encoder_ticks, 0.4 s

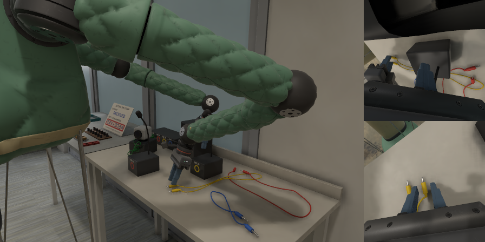R joints 70 28 -112 103 -94 61 96, 542 9 34, -34 14 -93, 36 93 0, 28. L joints 74 28 -100 82 102 -75 113, 763 48 122, -37 -18 -91, 84 -48 -24, 0. Torso joints 887. Base. Camera -88 -784 539, 63 74 -24, 76 -65 0
2843,2363,779,3225,978,2745,3140,28,2886,2364,912,2979,3208,1197,3334,0,887,0,0,2048

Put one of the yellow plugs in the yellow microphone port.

2829,2359,775,3207,970,2736,3133,28,2886,2365,912,2980,3208,1197,3335,0,887,0,0,2048
